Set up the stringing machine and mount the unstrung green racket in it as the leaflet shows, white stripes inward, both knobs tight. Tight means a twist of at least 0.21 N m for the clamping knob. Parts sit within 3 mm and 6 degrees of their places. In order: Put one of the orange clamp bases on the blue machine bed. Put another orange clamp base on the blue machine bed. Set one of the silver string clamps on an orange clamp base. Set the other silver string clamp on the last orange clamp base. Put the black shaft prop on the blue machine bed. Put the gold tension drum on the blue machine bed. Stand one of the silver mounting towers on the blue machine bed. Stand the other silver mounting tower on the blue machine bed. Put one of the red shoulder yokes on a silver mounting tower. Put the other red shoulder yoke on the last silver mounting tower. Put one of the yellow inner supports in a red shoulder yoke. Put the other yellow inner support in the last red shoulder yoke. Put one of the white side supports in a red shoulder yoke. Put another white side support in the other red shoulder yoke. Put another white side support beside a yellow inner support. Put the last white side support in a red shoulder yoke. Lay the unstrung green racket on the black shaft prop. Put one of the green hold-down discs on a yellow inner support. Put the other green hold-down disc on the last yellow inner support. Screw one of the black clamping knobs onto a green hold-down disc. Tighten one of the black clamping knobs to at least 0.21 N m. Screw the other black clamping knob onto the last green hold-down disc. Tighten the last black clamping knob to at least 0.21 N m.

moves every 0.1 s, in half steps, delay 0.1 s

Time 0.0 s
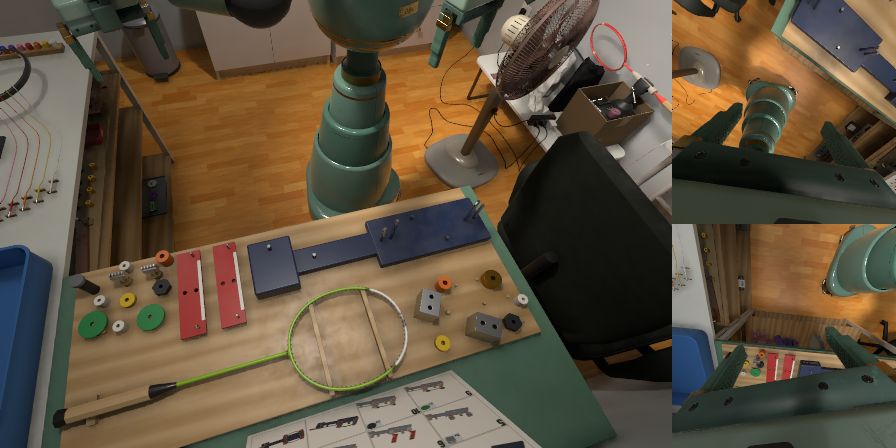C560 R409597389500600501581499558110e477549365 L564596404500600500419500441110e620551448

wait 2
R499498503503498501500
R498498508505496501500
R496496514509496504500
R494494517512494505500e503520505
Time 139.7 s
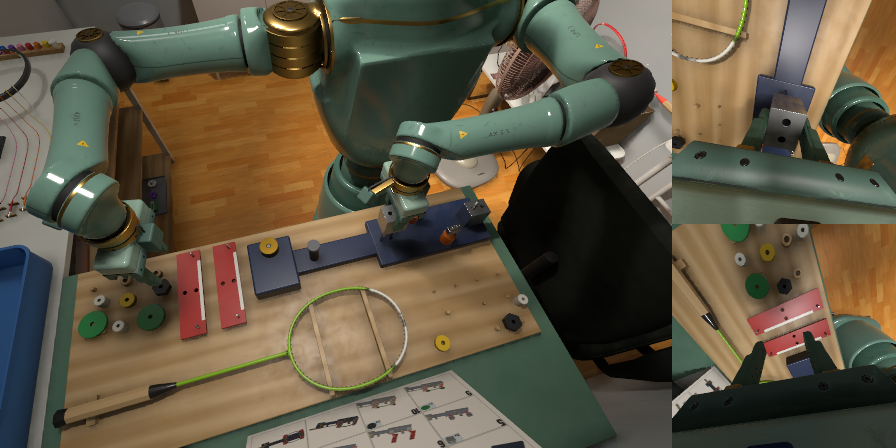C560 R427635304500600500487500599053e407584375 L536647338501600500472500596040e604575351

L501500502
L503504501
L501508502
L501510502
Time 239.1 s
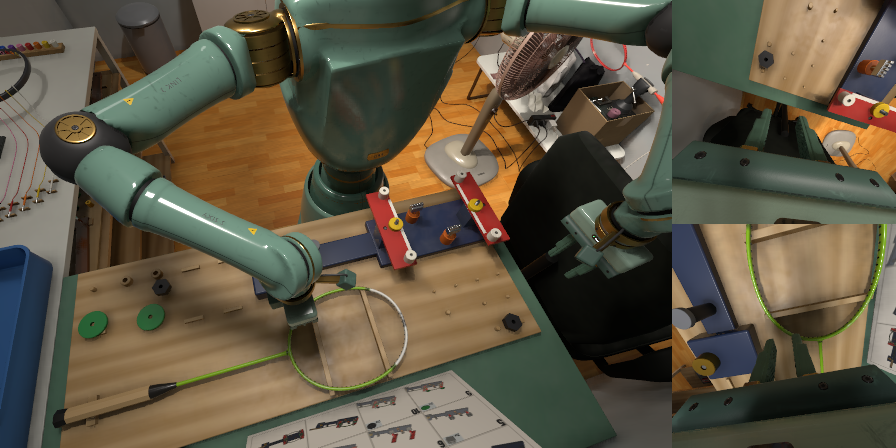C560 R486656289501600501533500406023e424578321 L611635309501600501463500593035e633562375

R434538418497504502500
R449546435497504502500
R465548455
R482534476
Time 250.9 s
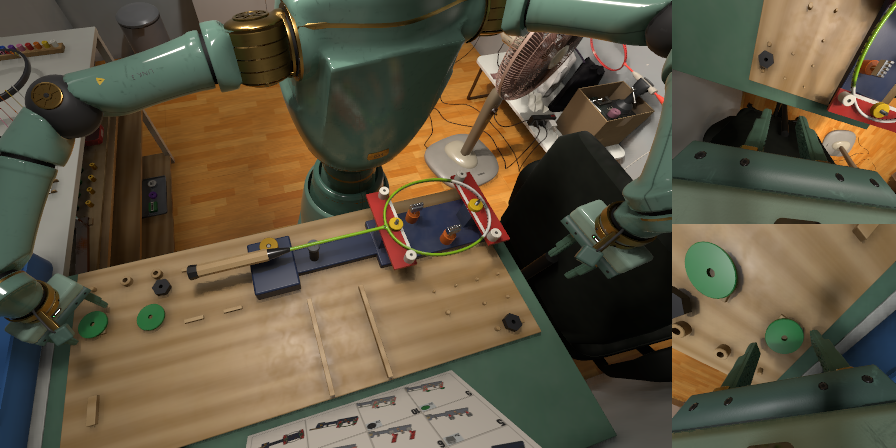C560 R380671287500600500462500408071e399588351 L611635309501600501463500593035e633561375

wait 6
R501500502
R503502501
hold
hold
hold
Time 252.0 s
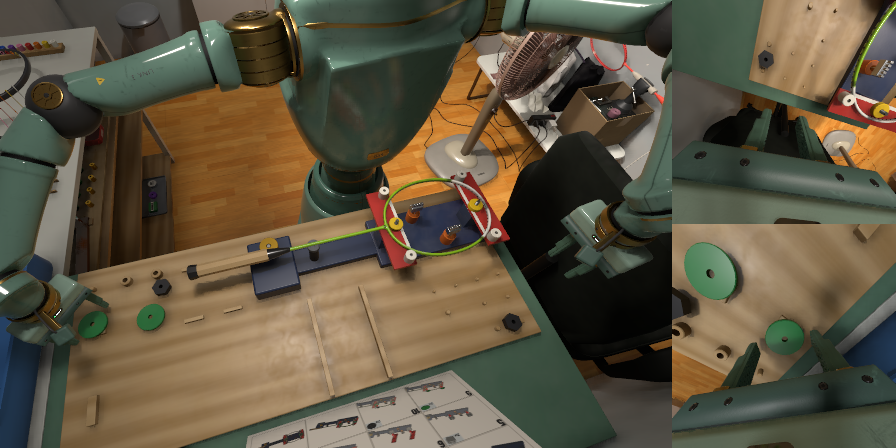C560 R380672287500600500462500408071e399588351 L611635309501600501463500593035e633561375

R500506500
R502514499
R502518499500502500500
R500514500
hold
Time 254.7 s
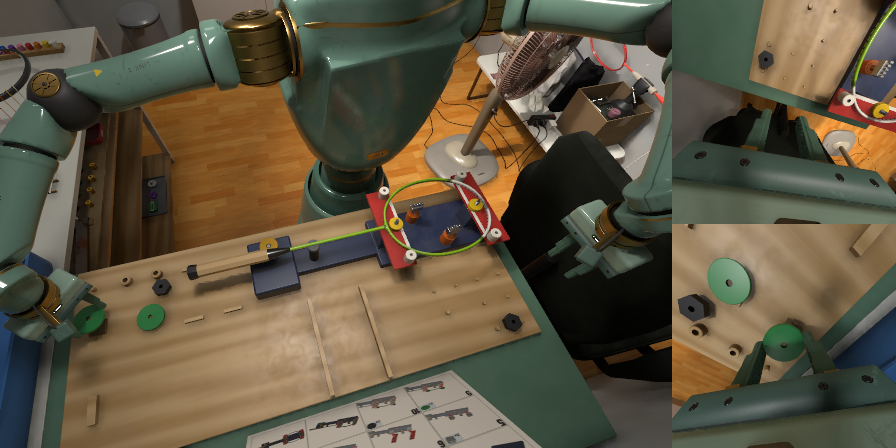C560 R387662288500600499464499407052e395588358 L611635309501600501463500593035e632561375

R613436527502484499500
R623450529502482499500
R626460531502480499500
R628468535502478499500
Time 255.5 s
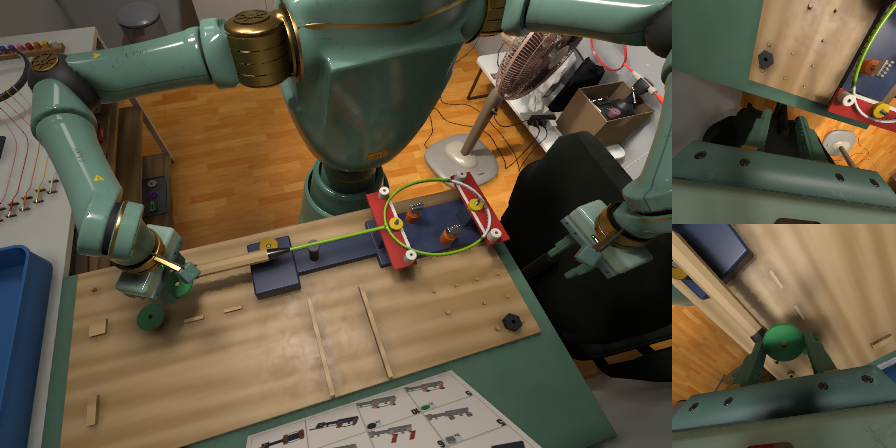C560 R438646302499600499492499400052e395587361 L611635309501600501463500593035e633561375

R631486540502478499500
R632488542502476499500
R633490543502476499500
R630490545501478497500
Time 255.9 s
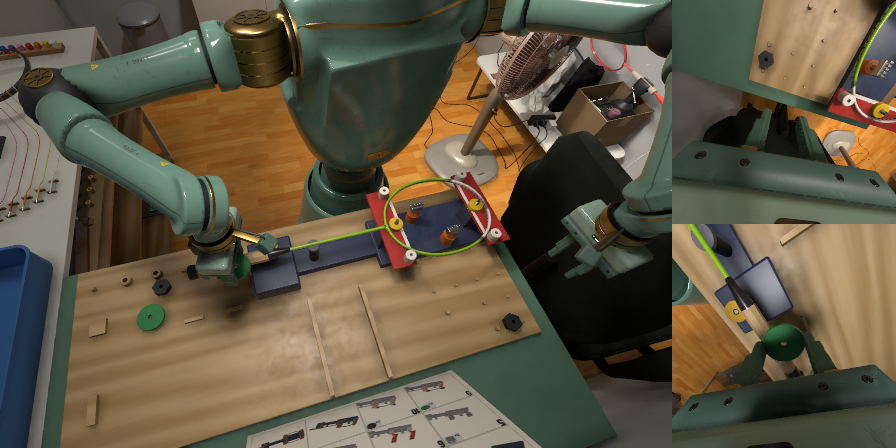C560 R465643311499600500508500400052e401584346 L611635309501600501463500593035e633562375

R631490547501478497500e568472401
R629490548501476497500e589472398
R629488548502476499500e605476398
R629490552502478499500e620484403
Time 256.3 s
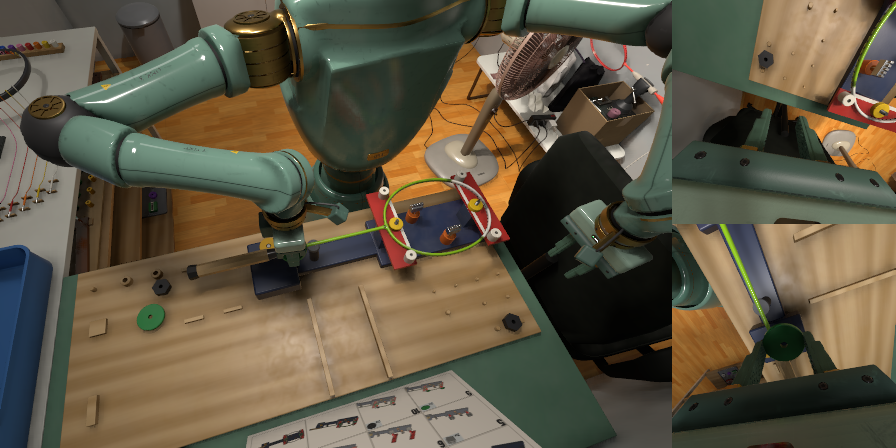C560 R491641321500600500524500403052e419579325 L611635309501600501463500593035e632561375

R629492552501478497500
R629494552501480497500
R629496552501480497500
R628504553501482497500
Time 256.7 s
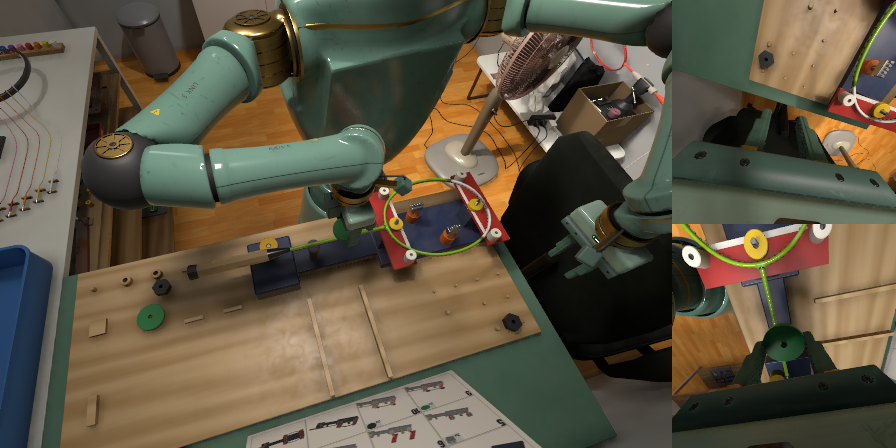C560 R517640331500600500538500407052e448577310 L611635309501600501463500593035e633562375

R621514550501484497500
R594526538499488498500
R562534527500492500500
R534528515
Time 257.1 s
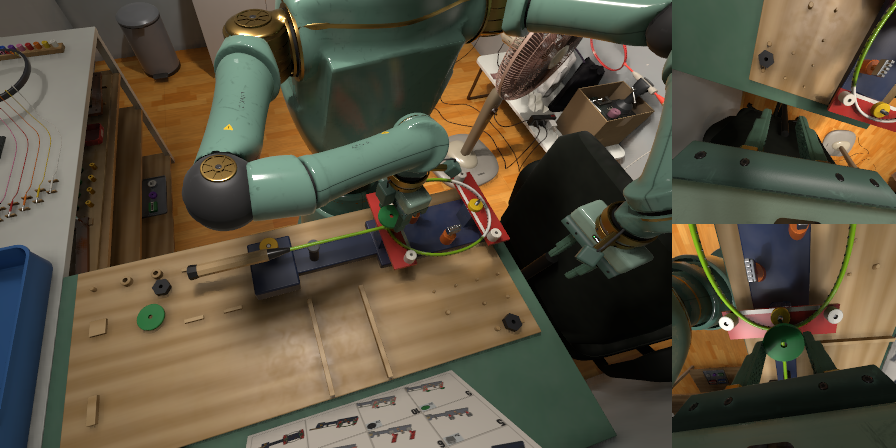C560 R536645339500600500546500411052e472580307 L611635309501600501463500593035e633562375

R517516509
hold
hold
R501500502
hold
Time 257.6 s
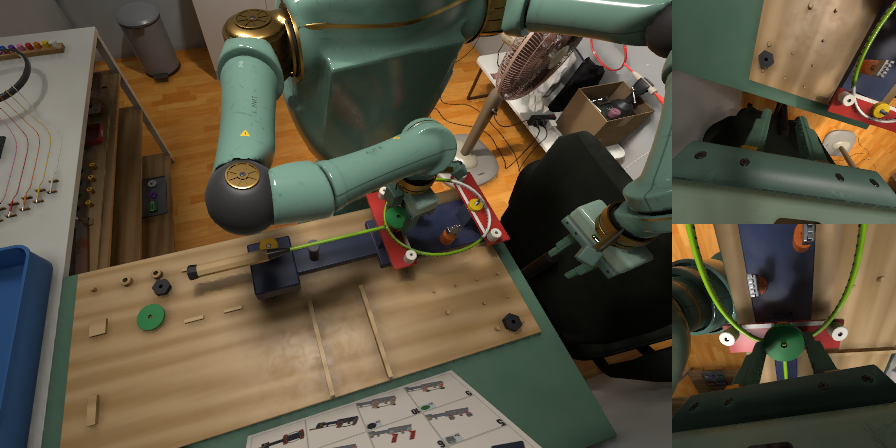C560 R539647341500600500546500411052e475582307 L611635309501600501463500593035e633562375

hold
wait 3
R498500501
R499504503
R499508503
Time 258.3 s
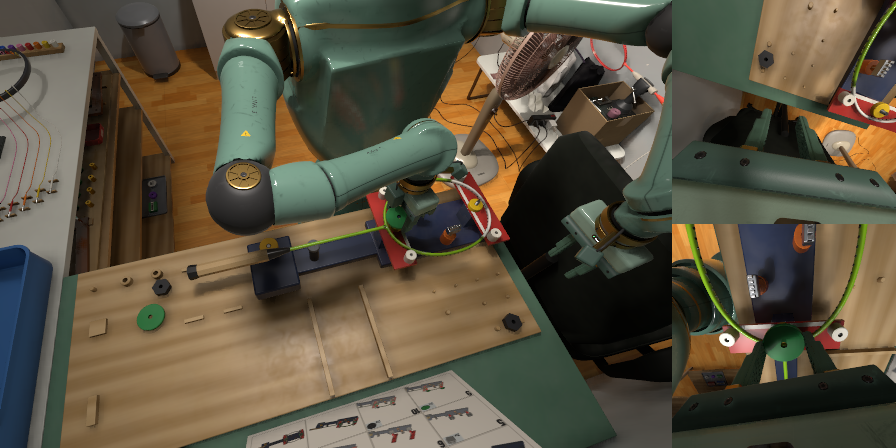C560 R539647341500600500546500411052e475582307 L611635309501600501463500593035e633562375

R499510503
R499510503
R501510502
R500510500
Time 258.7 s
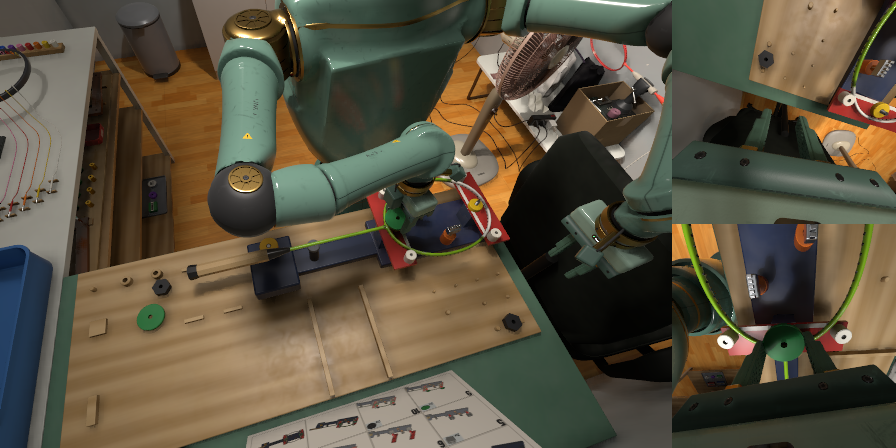C560 R539650341500600500546500411052e475583307 L611635309501600501463500593035e633562375

R500510500
R498512501
R498512501
R498508501
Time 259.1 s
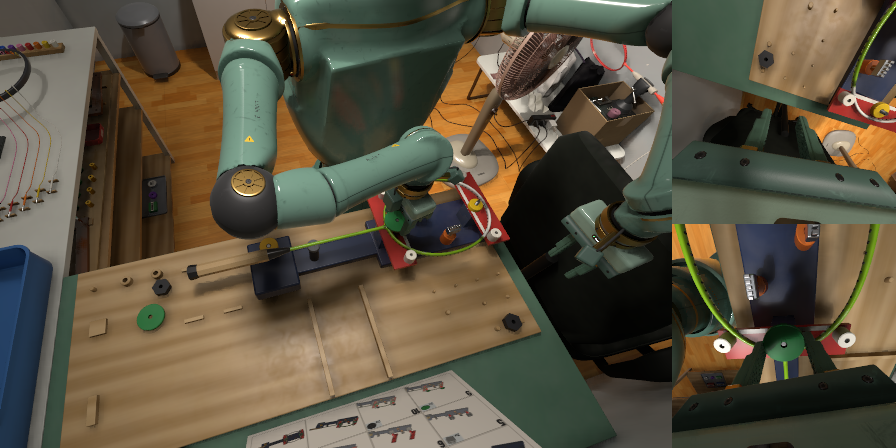C560 R539652341501600500546500411052e475585307 L611635309501600501463500593035e633562375

hold
hold
hold
R498500501500500500515
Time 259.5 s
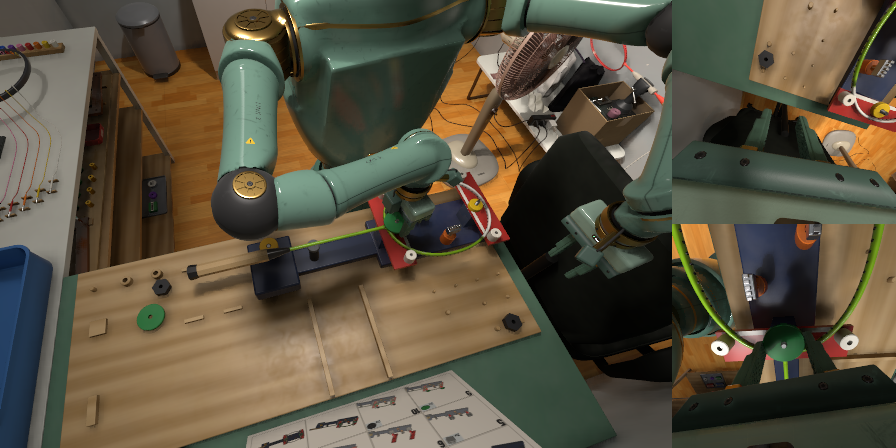C560 R539653341501600500546500411052e475585307 L611635309501600501463500593035e633562375

hold
hold
hold
R497486499
R489462497500502500500
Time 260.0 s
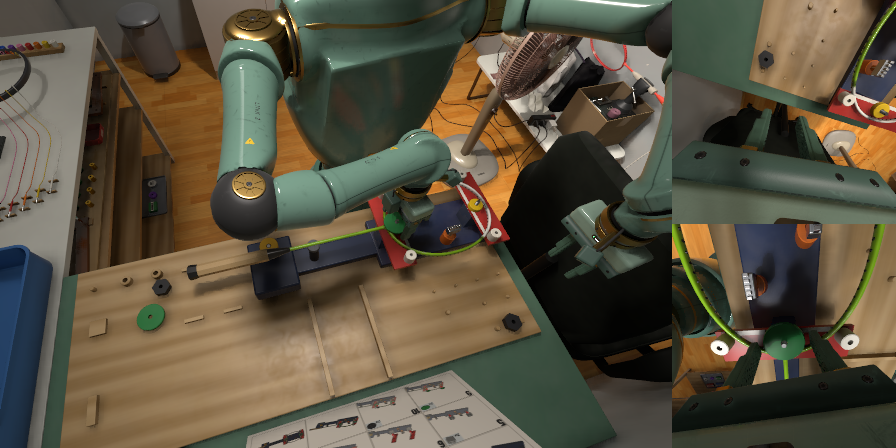C560 R539653341500600500546500411067e475585307 L611635309501600501463500593035e633562375

R463448487500506500500
R424450472500512500500
R391464459500518500500
R375478452500522500500
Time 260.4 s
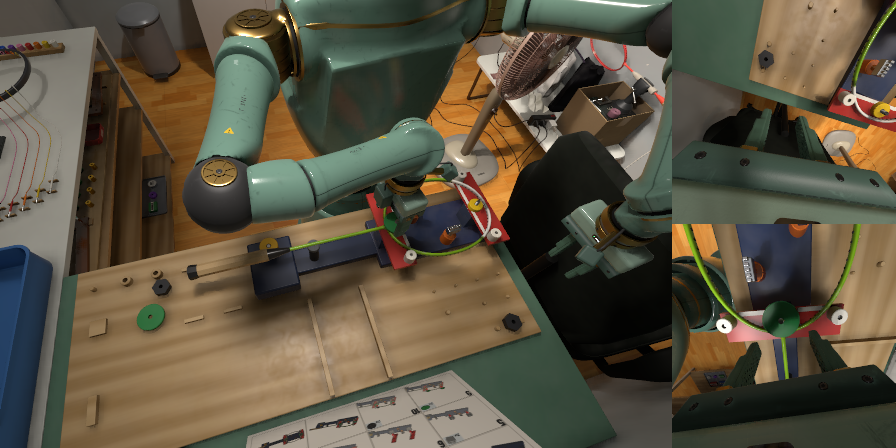C560 R528643336501600500540499409067e457578308 L611635309501600501463500593035e633562375

R372488449500526500500
R368494451501528502500
R368496451501530502500
R369498453501532502500
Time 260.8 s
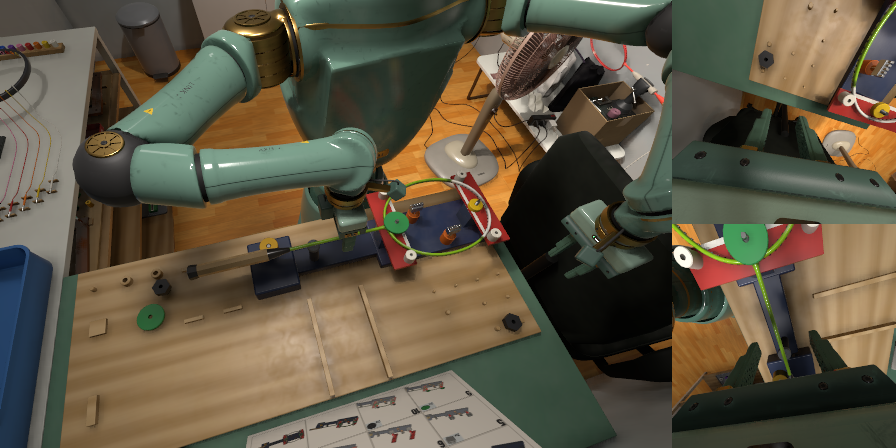C560 R502641325501600500523500403067e425578320 L611635309501600501463500593035e633562375

R369498453501532502500
R367500454501530502500
R366500452499530503500
R367502454499532503500
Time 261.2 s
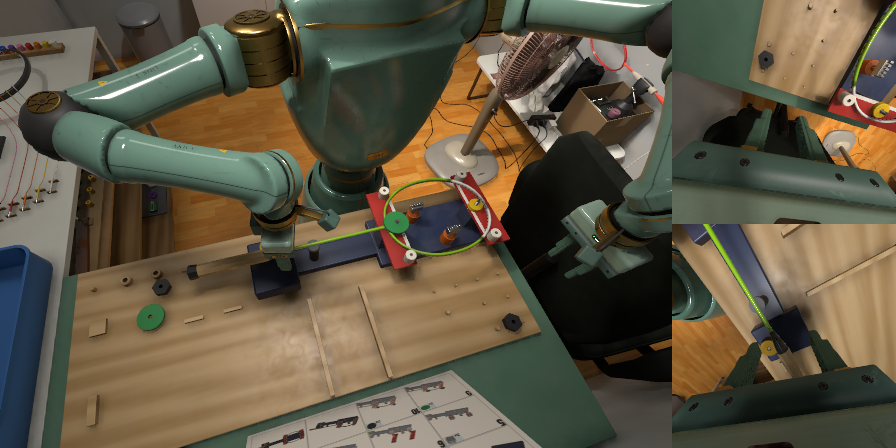C560 R475641315502600500501500400067e404582342 L611635309501600501463500593035e633562375

R367506454499532503500
R368512456501532502500
R367518457501532502500
R367524457499530503500e482514549
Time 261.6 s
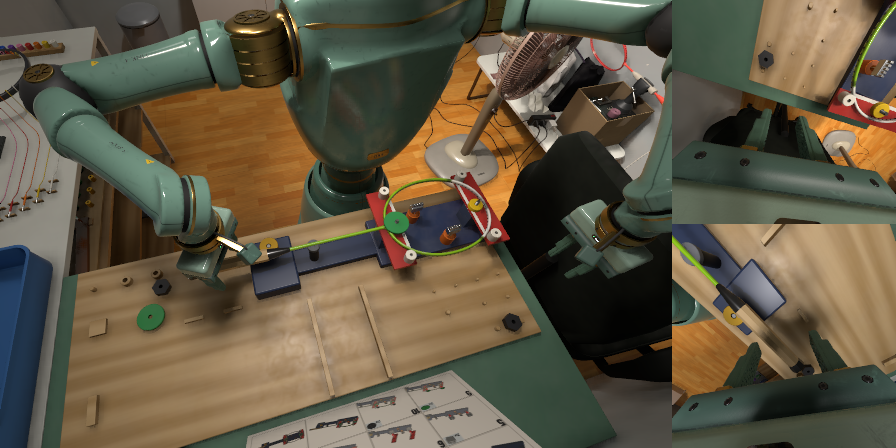C560 R448642305502600501478501402067e396586358 L611635309501600501463500593035e633562375

R370534459498530504500e489514534 Le500502500
R373548460499530503500e493510520 Le498500501
R382564464499528503500
R398586471499526503500
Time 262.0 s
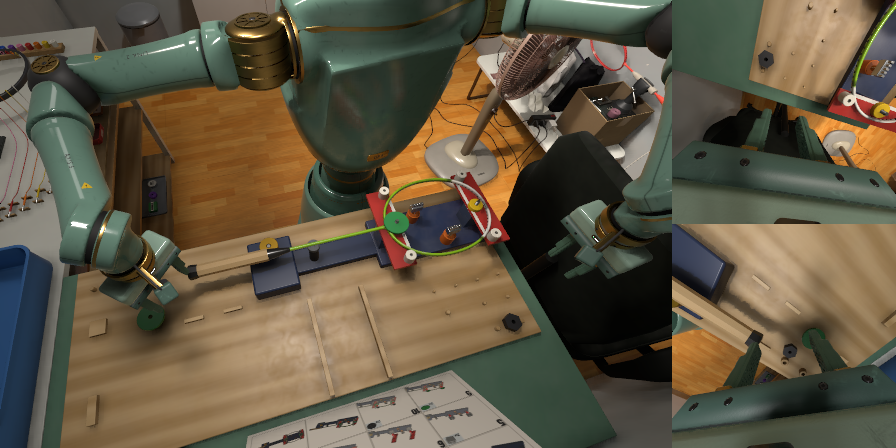C560 R423650295501600501458501409067e394588362 L611635309501600501463500593035e633562375

R425594478498520504500
R456584488498514504500
R479560496
R490536499
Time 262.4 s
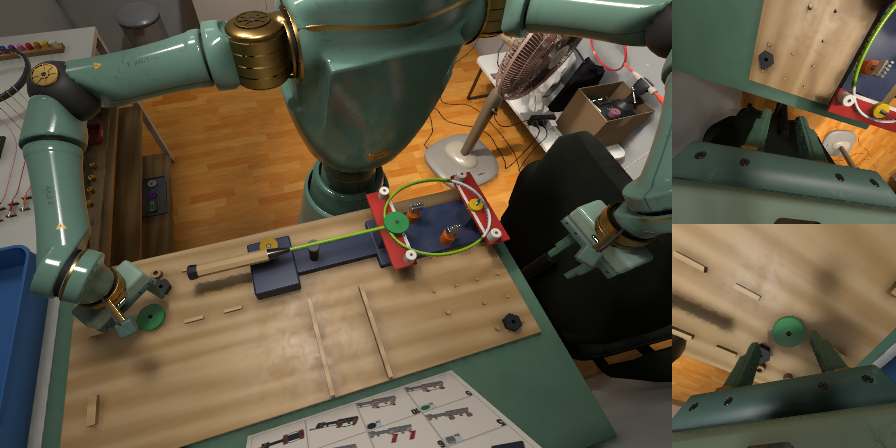C560 R410668292501600501447501416067e396588358 L611635309501600501463500593035e633562375

R496516500
hold
R498500501500502500500
hold
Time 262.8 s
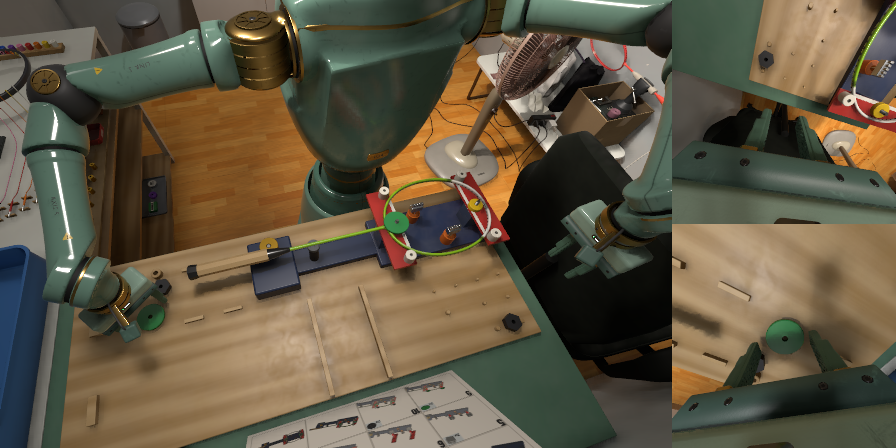C560 R409671291500600500446500416067e396588357 L611635309501600501463500593035e633562375

hold
hold
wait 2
R500508500
R502518499
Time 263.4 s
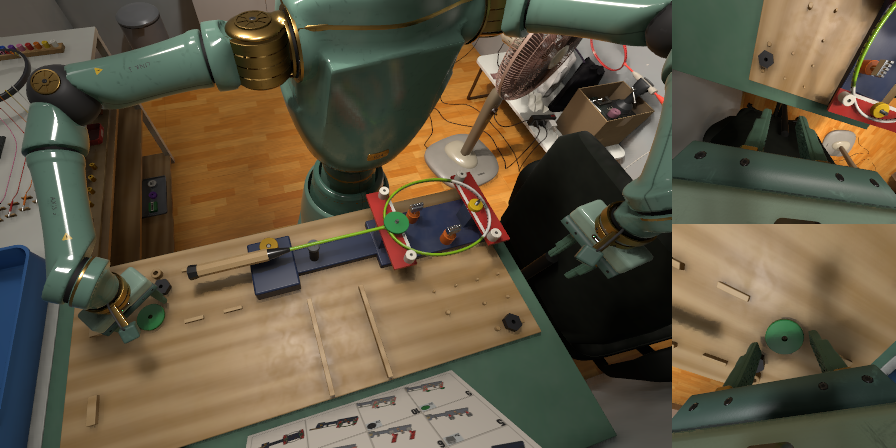C560 R409672291500600500446500416067e396588357 L611635309501600501463500593035e633562375

R500520500498500501500
R500514500
hold
hold
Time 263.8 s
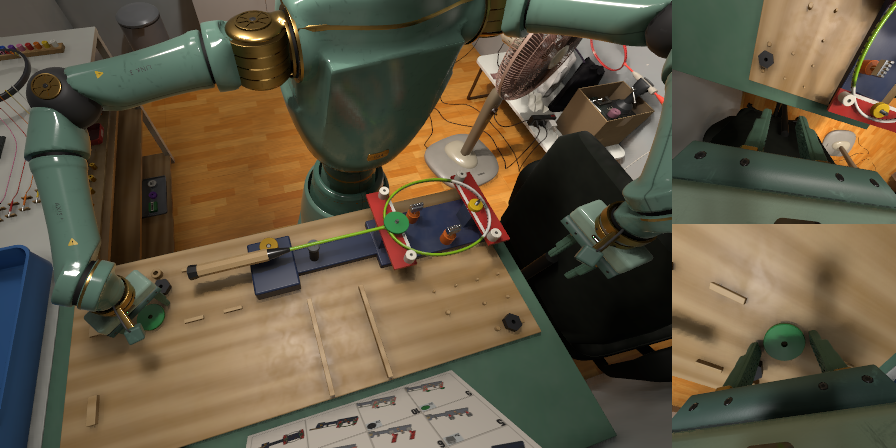C560 R409675291500600500446500416067e397588356 L611635309501600501463500593035e633562375

R500500500
R500500500500500500460
R501500502500500500460
R501498502500500500460
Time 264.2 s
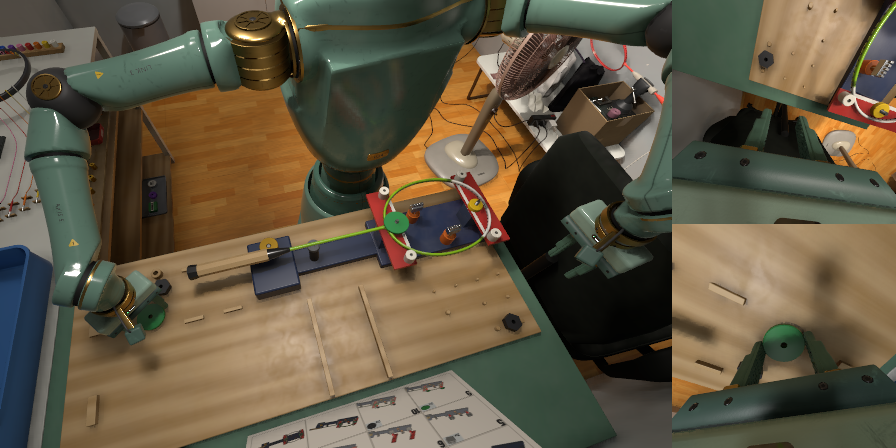C560 R409675291500600500446500416055e397588355 L611635309501600501463500593035e633562375

R498498501500500500490
R498498501500500500490
R500500500500500500490
hold
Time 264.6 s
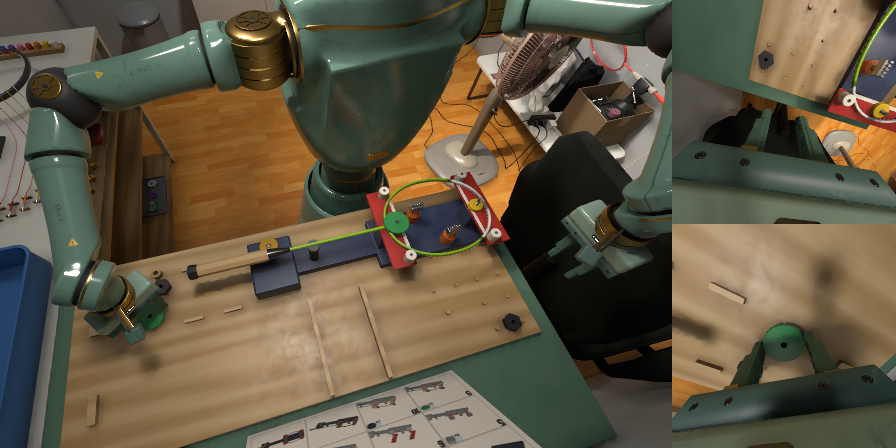C560 R409675291500600500446500416055e397588355 L611635309501600501463500593035e633562375

hold
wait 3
R501474502
R506446503
R521416509500496500500
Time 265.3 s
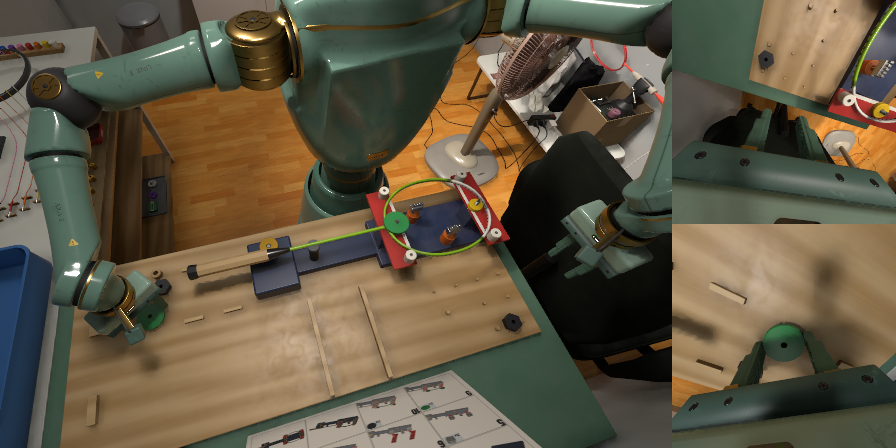C560 R409672291500600499446500416055e396588358 L611635309501600501463500593035e633562375

R540398514502490499500
R566394522502486499500e493500525 Le498500501
R589406530502484499500e497500511
R605424534502480499500e501498497
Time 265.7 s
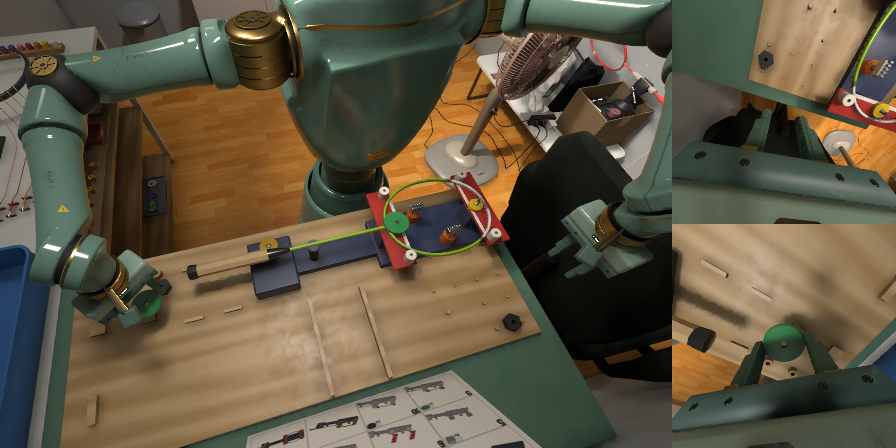C560 R419652295500600499452499412055e394587363 L611635309501600501463500593035e633561375

R614440538502478499500e505496481
R622454540502478499500
R626462543502478499500
R630472545503478498500
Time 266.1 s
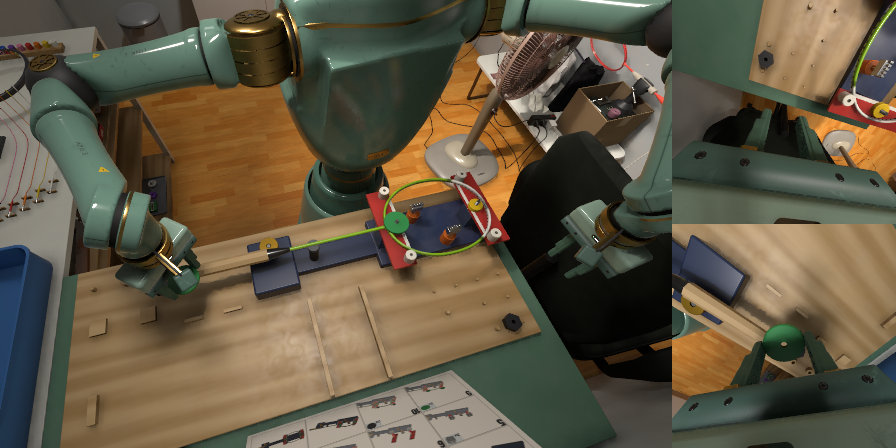C560 R442640303499600499465499406055e396586358 L611635309501600501463500593035e633561375

R630478545502478499500
R630484545502478499500
R632488544502476499500e555472404
R633492546501476497500
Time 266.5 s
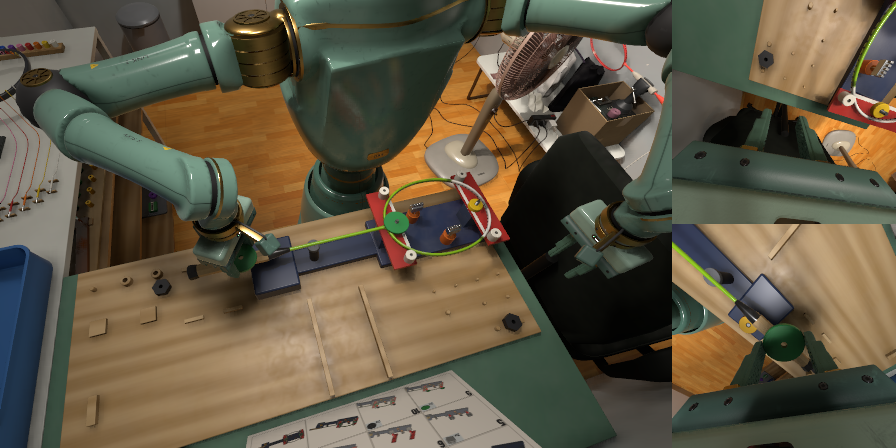C560 R469636312499600499480499402055e405581340 L611635309501600501463500593035e633561375

R632496544501476497500
R631500547502476499500
R633502546502476499500
R633502546501478497500
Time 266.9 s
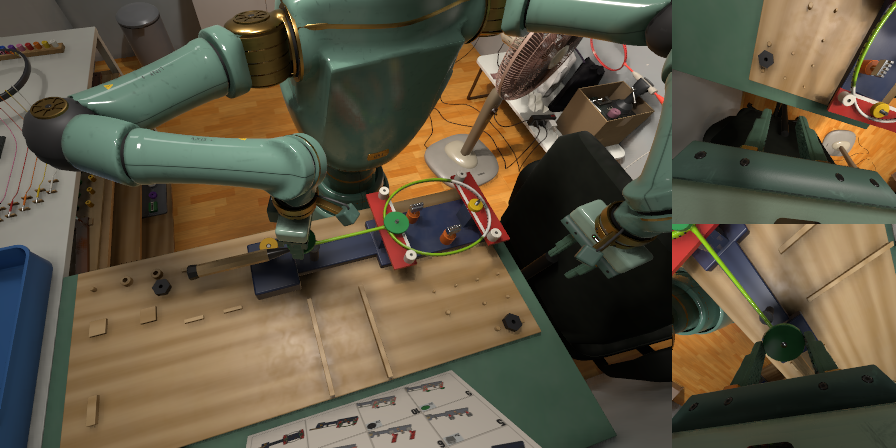C560 R495636322499600500497500400055e426577320 L611635309501600501463500593035e633561375

R632504549501478497500
R632504549501476497500
R631504547501476497500
R631504547501478497500
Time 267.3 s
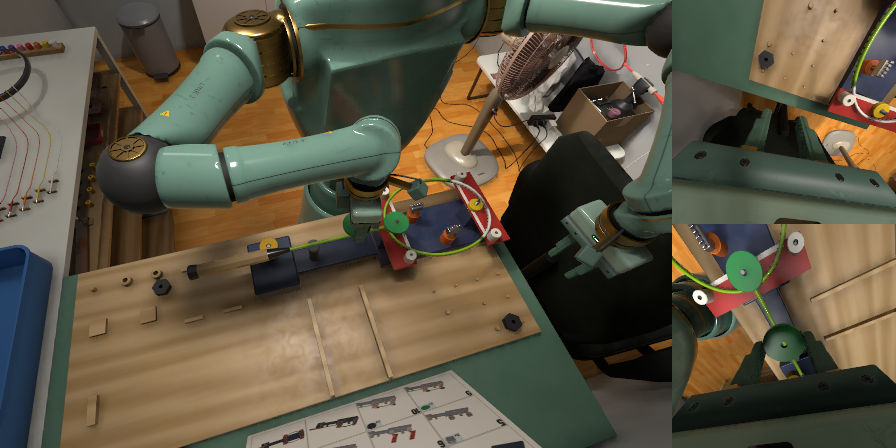C560 R522637332500600500514500401055e457576308 L611635309501600501463500593035e633561375

R631504547501478497500
R631504547499476498500
R631504547499478498500
R631506547501480497500
